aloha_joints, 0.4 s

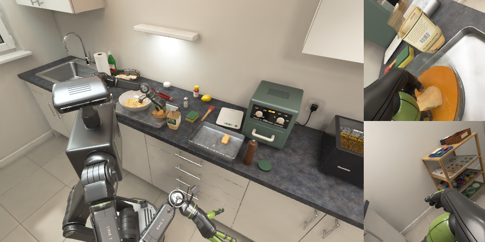R joints 9 60 -20 128 -8 -89 152, 487 -419 110, 90 -4 -43, -4 -100 0, 96, tips 15 -12 123, 21 106 124, 4 106 126, -13 107 121, -27 101 104. L joints 71 104 -90 108 107 -35 -48, 368 487 28, 14 16 -98, -80 60 -2, 15, tips 14 -26 124, 15 -68 125, 6 -44 68, -10 -42 61, -22 -40 55. Torso joints 446. Base. Camera 231 -704 911, 19 75 -63, 97 -24 1
[1.247, 1.810, -1.565, 1.889, 1.869, -0.609, -0.830, 0.16, 0.014, -0.026, 0.124, 0.015, -0.068, 0.125, 0.006, -0.044, 0.068, -0.010, -0.042, 0.061, -0.022, -0.040, 0.055, 0.156, 1.049, -0.347, 2.231, -0.147, -1.554, 2.658, 1.00, 0.015, -0.012, 0.123, 0.021, 0.106, 0.124, 0.004, 0.106, 0.126, -0.013, 0.107, 0.121, -0.027, 0.101, 0.104, 0.446, 0.000, 0.000, 0.000]

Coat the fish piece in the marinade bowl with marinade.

[1.247, 1.809, -1.566, 1.888, 1.870, -0.608, -0.832, 0.14, 0.016, -0.025, 0.124, 0.015, -0.068, 0.124, 0.006, -0.044, 0.070, -0.010, -0.041, 0.063, -0.022, -0.040, 0.057, 0.157, 1.049, -0.347, 2.231, -0.147, -1.555, 2.658, 1.00, 0.015, -0.013, 0.123, 0.021, 0.106, 0.124, 0.004, 0.106, 0.125, -0.013, 0.106, 0.122, -0.028, 0.104, 0.102, 0.446, 0.000, 0.000, 0.000]
